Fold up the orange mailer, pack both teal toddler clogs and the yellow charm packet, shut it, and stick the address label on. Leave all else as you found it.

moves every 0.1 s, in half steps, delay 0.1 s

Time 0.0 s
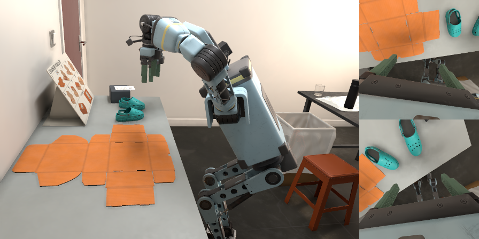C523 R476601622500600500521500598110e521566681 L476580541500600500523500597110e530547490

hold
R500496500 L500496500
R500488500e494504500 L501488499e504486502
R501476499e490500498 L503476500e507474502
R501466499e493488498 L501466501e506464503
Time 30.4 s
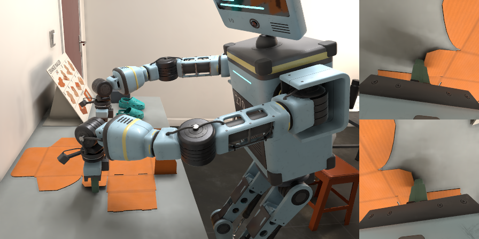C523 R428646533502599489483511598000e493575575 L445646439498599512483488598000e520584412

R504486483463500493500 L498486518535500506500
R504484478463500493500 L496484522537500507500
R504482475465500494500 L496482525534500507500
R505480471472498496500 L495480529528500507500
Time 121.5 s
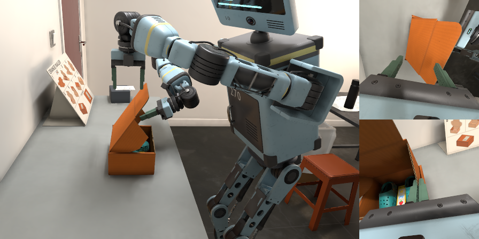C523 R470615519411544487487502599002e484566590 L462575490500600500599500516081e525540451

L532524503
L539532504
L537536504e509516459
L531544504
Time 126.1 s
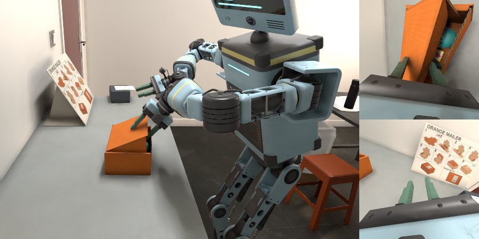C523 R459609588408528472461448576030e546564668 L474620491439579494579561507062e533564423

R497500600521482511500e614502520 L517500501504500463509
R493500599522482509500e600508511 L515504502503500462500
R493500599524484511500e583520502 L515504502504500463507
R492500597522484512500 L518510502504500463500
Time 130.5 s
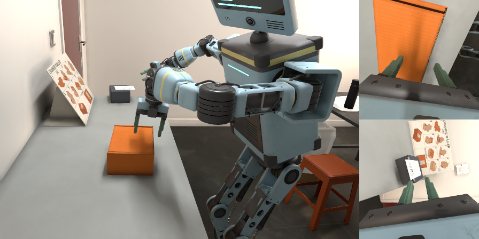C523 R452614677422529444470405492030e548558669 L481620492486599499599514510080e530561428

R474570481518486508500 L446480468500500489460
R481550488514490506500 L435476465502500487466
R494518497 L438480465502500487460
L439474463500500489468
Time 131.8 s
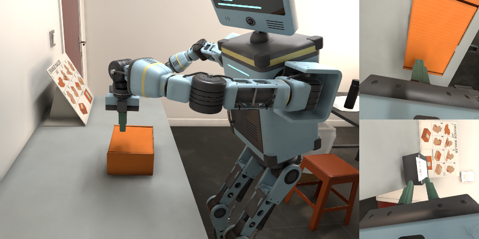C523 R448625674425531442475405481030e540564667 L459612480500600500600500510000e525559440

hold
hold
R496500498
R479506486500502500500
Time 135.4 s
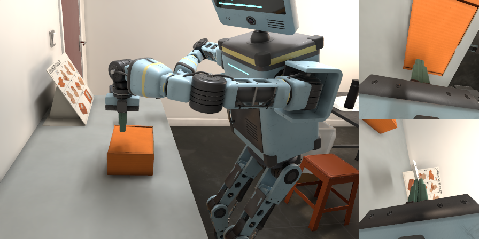C523 R461605573414512450490401494000e535565664 L459612480500600500600500510000e525558441

R517500397
R514498394499504501500e388528426
R517498395e389528409
R524498396500504503500 L500500500
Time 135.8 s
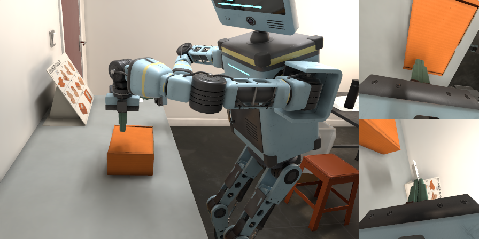C523 R465605550413511452491401495000e511571648 L459612480500600500600500510000e525559440

R527496399500504503500
R528498398499504501500
R527498396499504501500
R526498395498504504500
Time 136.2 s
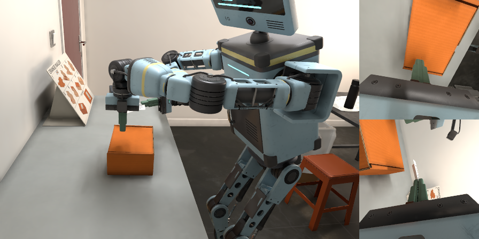C523 R471605527411509454492400496000e495580623 L459612480500600500600500510000e525559440

R523498395e464532373
R521504399499502501500e477526377
R519530417499502501500
R514558444
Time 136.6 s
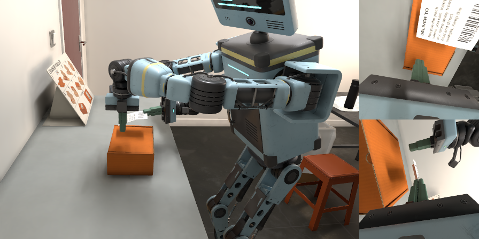C523 R475607506410507457494400497000e490588597 L459612480500600500600500510000e525559440

R508562471
R503552492500500500500
R500538500
R500524500
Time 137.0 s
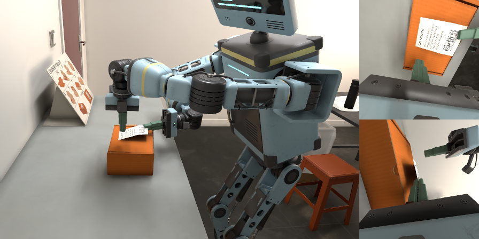C523 R476619502410507457494400497000e492595592 L459612480500600500600500510000e525559440

R500512500
hold
hold
L494510541
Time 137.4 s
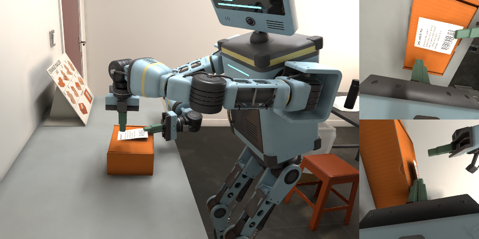C523 R476621502410507457494400497000e492596592 L459612480500600500600500510000e525559440

L485522579
L485544579
L489560556500500500500
L496556528
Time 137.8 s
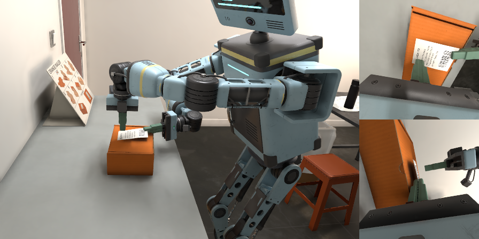C523 R476621503410507457494400497000e492596593 L457621495500600500600500510000e522564454

R501500499500500500510 L498542507e500514511
R499498499500500500508 L500522500
R496498498
hold
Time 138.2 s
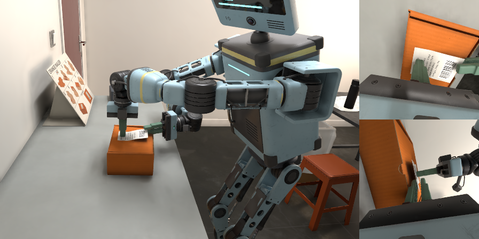C523 R476620502410507457494400497006e492596593 L456625496500600500600500510000e522565456

hold
R507498502
R518498508
R525498512
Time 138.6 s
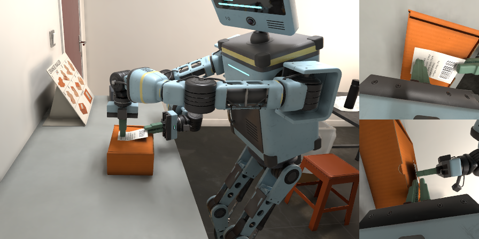C523 R478620503410507457494400497006e493596593 L456625496500600500600500510000e522565456

R522496515e500498503
R513480520
R502464531500498500500 L501506499
R495458551500492500500 L500496500
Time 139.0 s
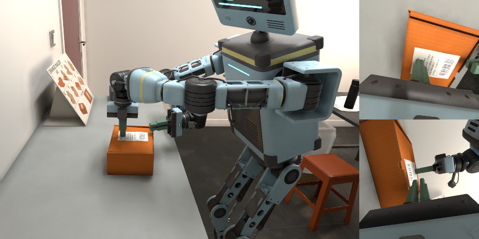C523 R481616508410507456493400497006e492594596 L456625496499600500600501510000e522565456

R490456566500484500528 L506484500
R480462573500482500500 L532480503
R471468575500482500540 L559490505
R467476574500482500540e539432625 L545514502
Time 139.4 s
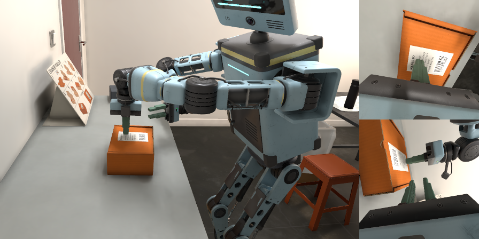C523 R477607524417507445494400496036e494581622 L463623497500600500600500510000e523564448

R466480572500482500540e553436620 L517528501
R470486562500484500540 L501522501
R477488549500488500540 L499506501
R486496526500494500531 L500494500
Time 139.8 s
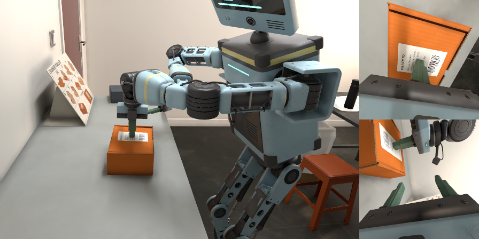C523 R471604537424507436495400495094e506570643 L466625497500600500599500510000e524566447

L504482502
R497500500 L532480503
L559492505
L547514503e510502469
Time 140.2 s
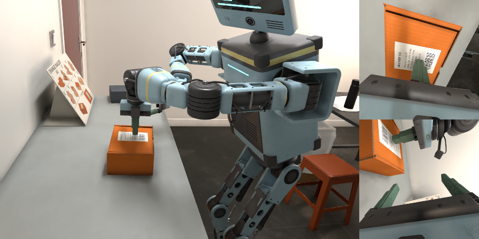C523 R470603538424507435495400495110e507570645 L472623497500600500600500510000e525565441

L515528502
L501522501
hold
hold
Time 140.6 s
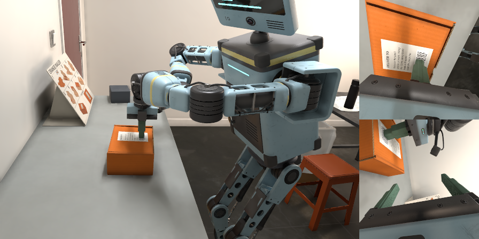C523 R471603538424507435495400495110e507570645 L475626497500600500599500510000e525566440

L499486501
L499468499500500500528
L499458484
L503458468500500500540
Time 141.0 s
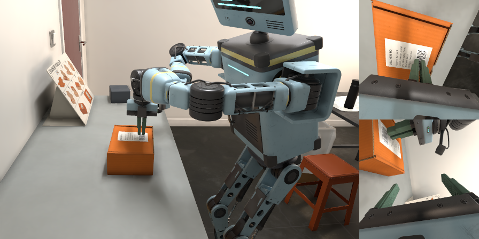C523 R470603538424507435495400495110e507570645 L475620496500600500599500510019e526563439

L502450452500500500536
L501444442500500500540
L501440439500500500535
L502440441501500499540e521464461
